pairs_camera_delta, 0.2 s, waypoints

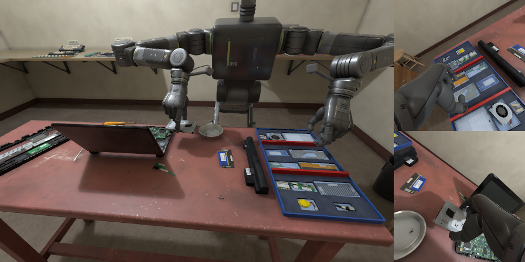R -56 -28 642, 3 85 53, -24 52 -82, 45, tips 15 7 124, 15 88 126, 6 45 62, -10 42 56, -22 42 51. L 356 22 545, -21 70 68, 16 -66 73, 25, tips 16 -19 106, 16 -74 107, 6 -43 74, -10 -40 66, -21 -39 59. Base. Camera 399, -2 -84 -54

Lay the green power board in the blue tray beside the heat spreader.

R: position x=+2 y=-2 z=+0 rotation rx=-0.3 ry=-0.2 rz=+0.2 grip=-15 thumb thumb_x=+0 thumb_y=+12 thumb_z=-1 index index_x=+1 index_y=-12 index_z=+0 middle middle_x=+0 middle_y=-1 middle_z=+0 ring ring_x=+0 ring_y=+0 ring_z=+0 little little_x=+1 little_y=-1 little_z=+1 | L: position x=+2 y=+0 z=+0 rotation rx=+0.0 ry=-0.1 rz=+0.1 grip=+1 thumb thumb_x=+0 thumb_y=+0 thumb_z=+1 index index_x=-1 index_y=+0 index_z=+0 middle middle_x=+0 middle_y=+0 middle_z=+0 ring ring_x=+0 ring_y=-1 ring_z=-1 little little_x=+0 little_y=+0 little_z=+0 | base forward=-7 left=+30 turn_left=-5.0
